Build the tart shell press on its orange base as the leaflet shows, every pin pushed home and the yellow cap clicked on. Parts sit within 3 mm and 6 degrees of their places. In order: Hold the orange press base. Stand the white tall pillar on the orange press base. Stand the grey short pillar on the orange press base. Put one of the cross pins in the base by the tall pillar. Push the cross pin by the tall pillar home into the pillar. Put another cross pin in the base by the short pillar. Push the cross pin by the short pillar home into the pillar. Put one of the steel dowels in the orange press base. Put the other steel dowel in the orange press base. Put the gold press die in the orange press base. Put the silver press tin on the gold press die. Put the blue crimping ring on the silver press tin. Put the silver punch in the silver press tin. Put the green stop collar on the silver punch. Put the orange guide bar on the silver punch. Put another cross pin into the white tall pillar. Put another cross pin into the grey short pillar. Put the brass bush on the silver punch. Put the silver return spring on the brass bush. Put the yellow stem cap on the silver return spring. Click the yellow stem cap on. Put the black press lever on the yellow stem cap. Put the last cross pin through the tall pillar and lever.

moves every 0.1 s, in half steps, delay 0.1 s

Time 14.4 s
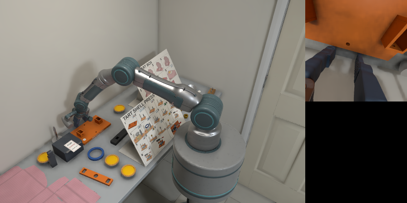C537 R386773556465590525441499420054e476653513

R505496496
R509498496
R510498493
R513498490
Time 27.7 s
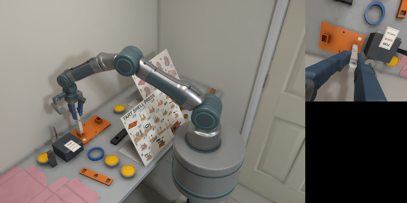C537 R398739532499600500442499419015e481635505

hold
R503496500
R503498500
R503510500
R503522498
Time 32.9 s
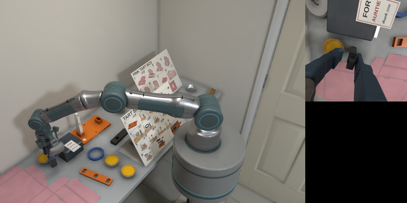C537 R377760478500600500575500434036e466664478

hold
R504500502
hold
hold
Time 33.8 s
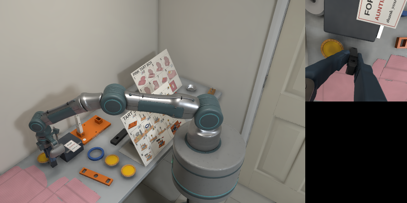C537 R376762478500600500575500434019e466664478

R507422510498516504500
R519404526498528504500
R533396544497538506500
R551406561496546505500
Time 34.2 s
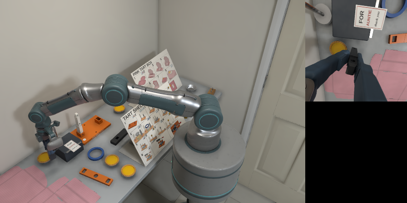C537 R378748480497600500566501425019e470652480

R564424575496554502500
R572446582498558499500
R576462587497560496500
R579482590498562495500
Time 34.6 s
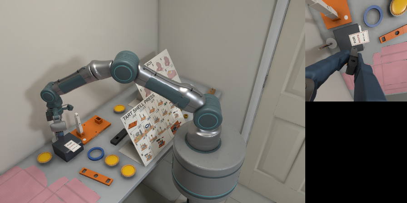C537 R392731498495600499527500404019e483626490

R578496595497562495500
R571512597499560494500
R564522601500558494500
R555532604501554494500
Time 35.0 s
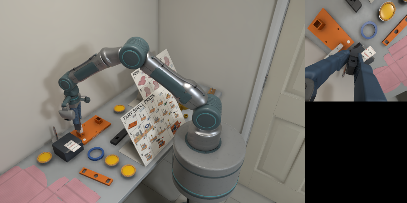C537 R406731516497600498487498401019e489620497

R547536604501548496500
R536540606501540497500
R528540608504534498500
R520540603504524500500
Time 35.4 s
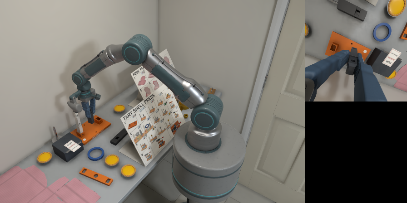C537 R416740539500600498452498412019e490624509

R513536591504516502500
R510526566
R505514541
R502504516
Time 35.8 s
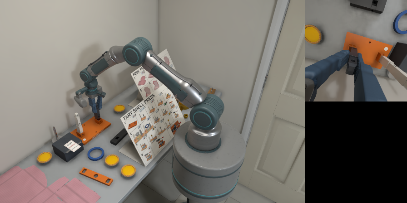C537 R419748558499600500440499420019e490632520

hold
hold
R502496496
hold
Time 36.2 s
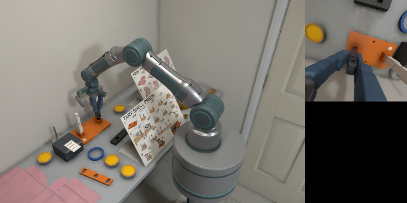C537 R419749561499600500441500419019e489633521

R501496494
R500496493
hold
hold
hold
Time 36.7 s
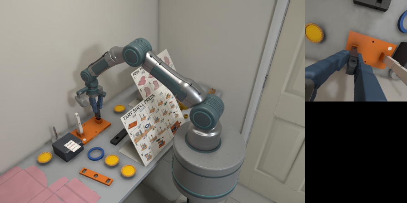C537 R419749560499600500441500419019e489633521

R502502496
R502508496499500498500
R502512496
R503512498
R503508498
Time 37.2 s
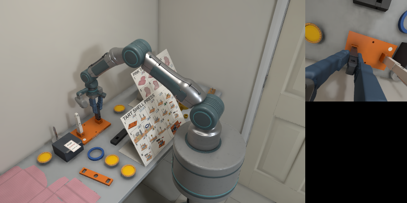C537 R419752560500600500441500419019e488635522

R502506499
hold
hold
hold
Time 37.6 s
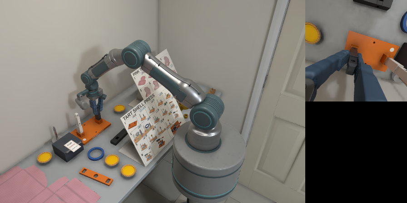C537 R419753560500600500441500419019e488636522

R502510496
R502524496
R503526498
R503518498500500500510
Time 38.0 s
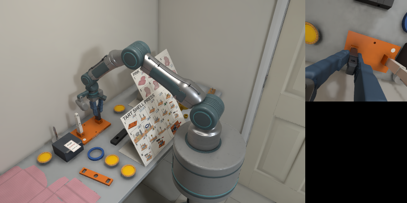C537 R419757560500600500441500419019e487638522

hold
hold
R502498499
R502498499
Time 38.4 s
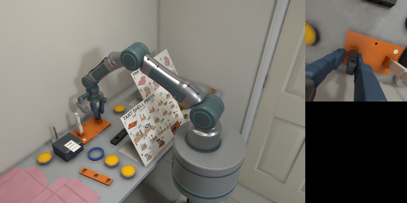C537 R419759560500600500441499419029e487638523

R500490497
R499476496
R499454496
R502436496498502501495
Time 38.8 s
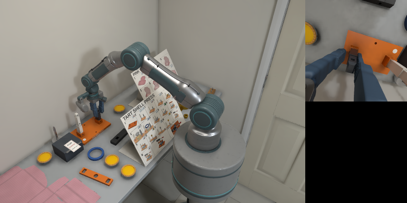C537 R419757560500600500441499419029e487638522

R506422498494506502500
R515418504490512503500
R539416518481522505500
R566420531474532506500
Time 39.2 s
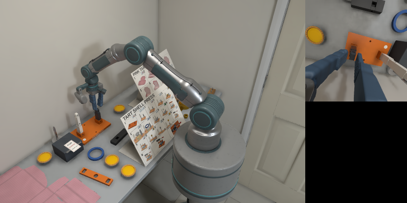C537 R421740560497600494436494424024e495626523

R588430542468536507500
R597446544466536506500
R600460546466536505500
R602468547468536506500
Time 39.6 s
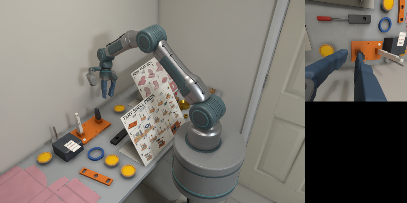C537 R437728568489596476421477444024e507619530

R605472548469536506500
R606478548469536505500
R606484547468536506500
R606486548467536505500
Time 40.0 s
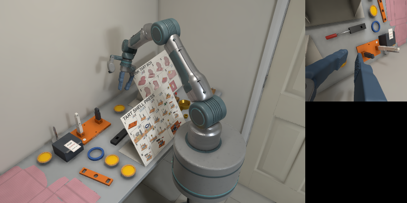C537 R462722581473586457410462478024e526616543

R606490547466536505500
R607494547467536505500
R606498548468536507500
R605500548466536506500
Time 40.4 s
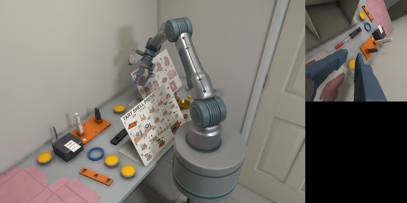C537 R482720590458574447410457510024e538619552

R605506548465538506500
R605510550466540506500
R604514549464540506500
R601520550464540506500
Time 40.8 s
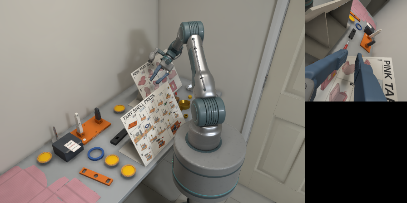C537 R505722602439558445421460546024e555628562

R599530549464542505500
R598538549462544506500
R593548548462544506500
R586560547463544505500
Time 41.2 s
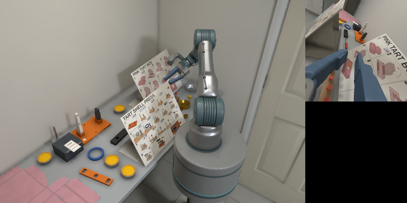C537 R526728613421540454442474577024e573642571

R575572543464544506500
R567582540467540505500
R553590533478526503500
R540588524491512501500
